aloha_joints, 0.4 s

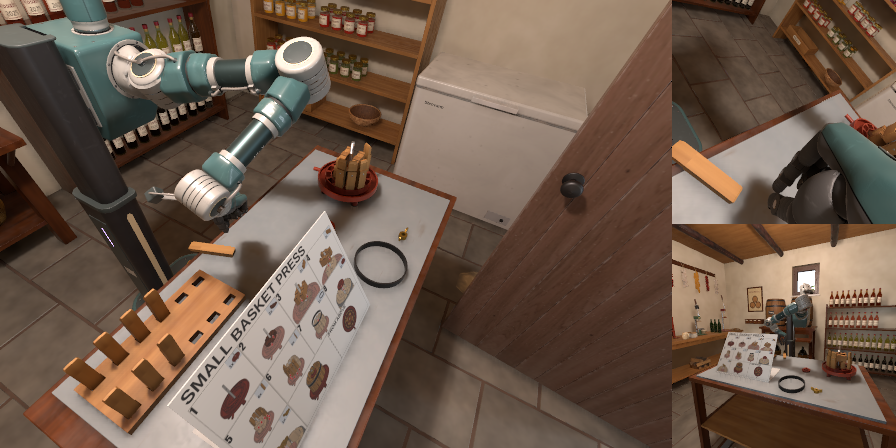R joints 125 66 80 123 68 95 -34, -43 -392 954, 1 1 -100, 89 46 1, 0, tips 15 38 124, 16 54 126, 6 44 74, -10 40 66, -21 39 60. Torso joints 716. Base. Camera -419 -841 1549, 64 27 -72, 46 -88 8
[2.178, 1.152, 1.389, 2.150, 1.193, 1.662, -0.591, 0.00, 0.015, 0.038, 0.124, 0.016, 0.054, 0.126, 0.006, 0.044, 0.074, -0.010, 0.040, 0.066, -0.021, 0.039, 0.060, 0.716, 0.000, 0.000, 0.000]

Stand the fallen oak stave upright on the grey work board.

[2.208, 1.219, 1.372, 2.206, 1.257, 1.661, -0.753, 0.23, 0.015, 0.019, 0.124, 0.015, 0.074, 0.126, 0.006, 0.044, 0.074, -0.010, 0.040, 0.066, -0.021, 0.040, 0.059, 0.716, 0.000, 0.000, 0.000]
